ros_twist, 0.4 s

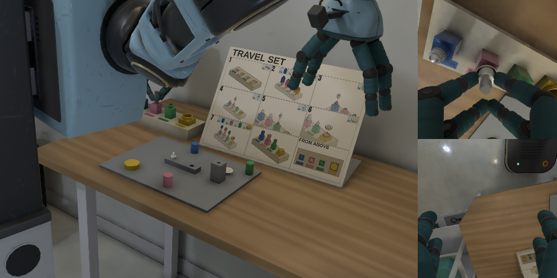R 259 -397 1138, 0 0 -100, 0 100 0, 112, tips 19 -66 131, 19 66 131, -19 66 131, -19 -66 131. L 522 371 855, -16 -12 -98, 61 -79 0, 13, tips 19 13 130, 19 -16 130, -19 -4 129, -19 7 129. Base. Camera -348 -750 1350, 64 65 -41, 73 -68 6

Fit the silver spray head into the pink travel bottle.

right_twist: {linear: {x: -0.001, y: -0.001, z: 0.000}, angular: {x: 0.00, y: 0.00, z: 0.00}}
right_gripper: {position: 0.112}
right_thumb: {thumb_x: 0.000, thumb_y: 0.000, thumb_z: 0.000}
right_index: {index_x: 0.000, index_y: 0.000, index_z: 0.000}
right_middle: {middle_x: 0.000, middle_y: 0.000, middle_z: 0.000}
right_ring: {ring_x: 0.000, ring_y: 0.000, ring_z: 0.000}
left_twist: {linear: {x: 0.000, y: 0.000, z: -0.029}, angular: {x: 0.00, y: 0.00, z: 0.00}}
left_gripper: {position: 0.000}
left_thumb: {thumb_x: 0.000, thumb_y: 0.000, thumb_z: 0.000}
left_index: {index_x: 0.000, index_y: 0.000, index_z: 0.000}
left_middle: {middle_x: 0.000, middle_y: 0.000, middle_z: 0.000}
left_ring: {ring_x: 0.000, ring_y: 0.000, ring_z: 0.000}
cmd_vel: {linear: {x: 0.000, y: 0.000}, angular: {z: 0.000}}
